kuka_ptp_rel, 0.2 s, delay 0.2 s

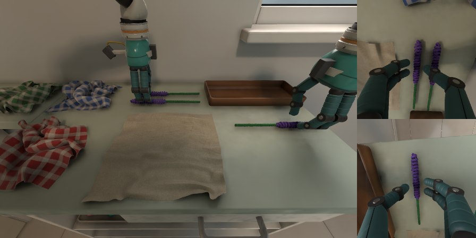R joints 71 71 -79 104 83 -70 -130, 434 -297 838, 1 0 -100, -100 1 -1, 30, tips 0 -24 145, 12 23 147, -12 23 147. L joints 93 32 -99 66 -78 66 49, 541 96 836, -1 1 -100, 100 -1 -1, 27, tips 0 22 145, 12 -21 146, -12 -21 146. Torso joints 486. Base. Head 0 42. Camera 192 0 1049, 74 0 -67, 0 -100 0

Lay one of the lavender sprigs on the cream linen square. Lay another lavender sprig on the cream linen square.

R: PTP_REL {A1 -0.50, A2 -0.39, A3 -0.18, A4 -0.44, A5 -0.47, A6 0.49, A7 -0.04}
R: GRIP(23.5)
R: SET_thumb({thumb_x 0.0, thumb_y 2.2, thumb_z -0.8})
R: SET_index({index_x 0.0, index_y -2.3, index_z -0.8})
R: SET_middle({middle_x 0.0, middle_y -1.7, middle_z -0.6})
L: PTP_REL {A1 -0.55, A2 -0.49, A3 -0.10, A4 -0.74, A5 -0.18, A6 -0.36, A7 -0.28}
L: GRIP(27.4)
